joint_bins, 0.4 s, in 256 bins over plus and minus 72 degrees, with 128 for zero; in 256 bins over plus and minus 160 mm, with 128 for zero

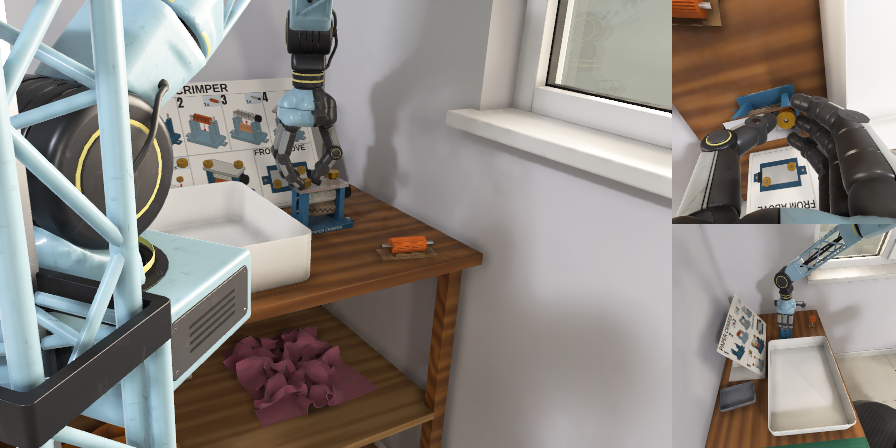R joints 10 48 26 87 -25 51 -100, 810 86 124, 0 -1 -100, -57 82 0, 23, tips 0 -22 176, 30 17 177, 0 25 179, -30 16 177. Torso joints 474. Camera -387 -409 522, 88 31 -36, 35 -94 4

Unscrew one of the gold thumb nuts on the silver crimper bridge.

136 132 141 128 115 132 77 39 128 124 129 128 128 128 128 133 128 128 128 128 128
